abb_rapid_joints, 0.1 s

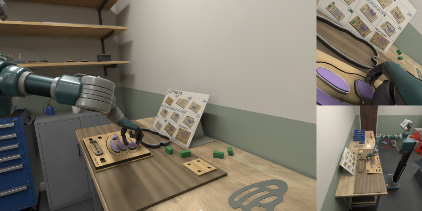R joints 77 33 -103 105 35 -75 97, 551 -47 61, 0 0 -100, 98 -18 0, 37, tips 15 21 125, 24 73 126, 7 73 126, -10 41 60, -22 40 55. Torso joints 821. Base. Camera 244 -917 416, 46 87 -19, 88 -48 -5
MoveAbsJ [76.8,32.8,-102.5,105.0,35.0,-75.2,96.7], vmax, fine, tool0;
g_MoveTo 37.4;
Set_thumb [14.8,20.9,124.7];
Set_index [24.0,73.0,125.6];
Set_middle [6.7,73.5,125.5];
Set_ring [-10.1,40.9,60.3];
Set_little [-21.9,40.3,54.8];
Set_torso [820.7];
Set_base [0.0,0.0,0.0];

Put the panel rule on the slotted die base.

MoveAbsJ [77.2,33.0,-102.2,105.4,35.4,-75.6,96.5], vmax, fine, tool0;
Set_thumb [15.0,20.5,124.7];
Set_index [23.6,73.1,125.6];
Set_middle [6.7,73.1,125.9];
Set_ring [-10.2,40.7,61.8];
Set_little [-20.9,39.3,58.7];
Set_base [0.0,0.2,0.0];
